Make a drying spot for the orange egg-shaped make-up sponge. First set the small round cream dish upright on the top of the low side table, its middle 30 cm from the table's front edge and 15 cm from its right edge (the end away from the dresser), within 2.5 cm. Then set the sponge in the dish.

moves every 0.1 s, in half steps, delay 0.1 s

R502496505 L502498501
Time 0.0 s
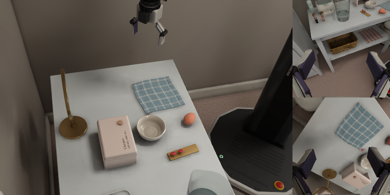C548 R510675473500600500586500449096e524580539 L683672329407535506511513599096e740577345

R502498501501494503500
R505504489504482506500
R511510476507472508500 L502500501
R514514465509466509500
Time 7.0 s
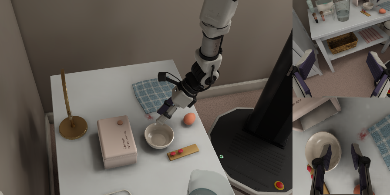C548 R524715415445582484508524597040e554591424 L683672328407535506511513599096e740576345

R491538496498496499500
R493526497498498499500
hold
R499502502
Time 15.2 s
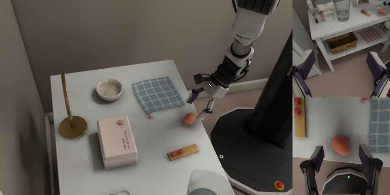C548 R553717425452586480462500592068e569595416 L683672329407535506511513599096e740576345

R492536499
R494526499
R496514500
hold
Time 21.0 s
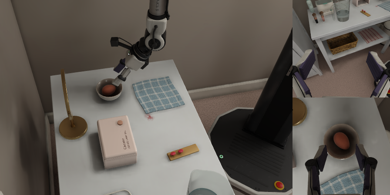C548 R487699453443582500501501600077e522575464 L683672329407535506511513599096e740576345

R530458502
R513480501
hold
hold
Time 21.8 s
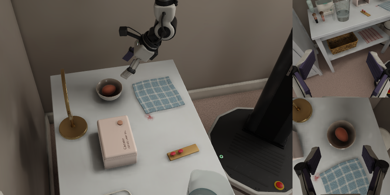C548 R492692453443582501501500600080e522570466 L683672329407535506511513599096e740576345

hold
hold
hold
hold
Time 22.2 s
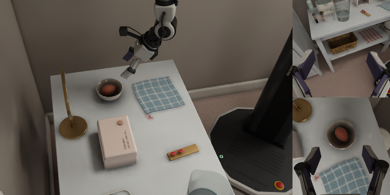C548 R492692453443582501501500600080e522570466 L683672329407535506511513599096e740576345

hold
hold
hold
hold
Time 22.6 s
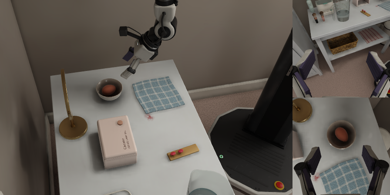C548 R492692453443582501501500600080e522570466 L683672329407535506511513599096e740576345

done
